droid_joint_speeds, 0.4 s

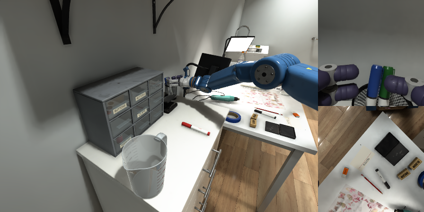R joints 161 0 84 0 -76 -90, 547 -224 251, 0 0 -100, 0 100 0, 126, tips 0 -75 146, 12 74 147, -12 74 147. L joints 107 14 47 -134 -38 -129, 862 505 135, 77 63 -9, 63 -77 4, 27, tips 0 23 130, 12 -21 131, -12 -21 130. Torso joints 685. Camera 38 734 438, 85 -17 -50, -20 -98 -1

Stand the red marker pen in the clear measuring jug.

[-0.01, -0.01, -0.01, 0.00, 0.00, 0.00, 0.00, 0.000, 0.000, 0.000, 0.000, 0.000, 0.000, 0.000, 0.000, 0.000, 0.34, -0.25, 0.58, 0.87, -0.72, 0.49, 0.76, 0.000, 0.000, 0.000, 0.000, -0.003, 0.000, 0.000, -0.002, 0.001, 0.000]
